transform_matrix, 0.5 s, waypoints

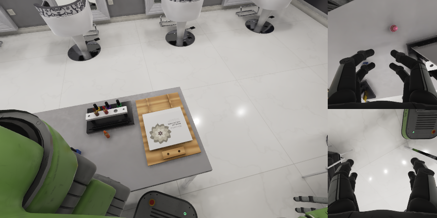R 268 -526 150, 0 0 -100, -1 100 0, 126, tips 18 -74 147, 18 74 147, -18 74 147, -18 -74 147. L 110 596 126, 1 -1 -100, -19 98 -1, 36, tips 18 26 146, 18 -26 147, -18 -26 147, -18 26 147. Base. Head 16 56. Camera 99 20 834, 53 16 -83, 28 -96 0
right matrix: -1.000 -0.009 0.001 0.268 -0.009 1.000 -0.003 -0.526 -0.001 -0.003 -1.000 0.150; gripper: 0.126; thumb: 0.018 -0.074 0.147; index: 0.018 0.074 0.147; middle: -0.018 0.074 0.147; ring: -0.018 -0.074 0.147
left matrix: -0.982 -0.189 0.010 0.110 -0.189 0.982 -0.013 0.596 -0.007 -0.015 -1.000 0.126; gripper: 0.036; thumb: 0.018 0.026 0.146; index: 0.018 -0.026 0.147; middle: -0.018 -0.026 0.147; ring: -0.018 0.026 0.147
base: 0.000 0.000 0.000
head: 0.285 0.981

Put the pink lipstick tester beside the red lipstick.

right matrix: -1.000 -0.009 -0.001 0.268 -0.009 1.000 -0.004 -0.526 0.001 -0.004 -1.000 0.150
left matrix: -1.000 -0.009 0.004 0.052 -0.009 1.000 -0.006 0.611 -0.004 -0.006 -1.000 0.105; index: 0.018 -0.027 0.147; middle: -0.018 -0.025 0.147
